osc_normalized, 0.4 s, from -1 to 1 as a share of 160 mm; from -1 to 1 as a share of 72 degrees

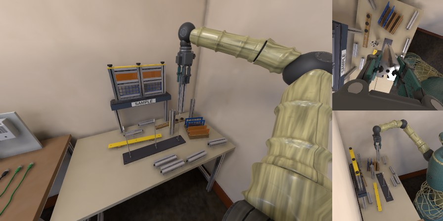R 650 -480 505, 1 0 -100, -99 11 -1, 38. Base. Head -31 30. Camera 129 -48 679, 74 -44 -50, -51 -86 0

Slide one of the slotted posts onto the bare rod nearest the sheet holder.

[0.004, 0.019, -0.034, 0.000, 0.000, 0.000, 0.51, 0.000, 0.000, 0.000, 0.000, 0.000]
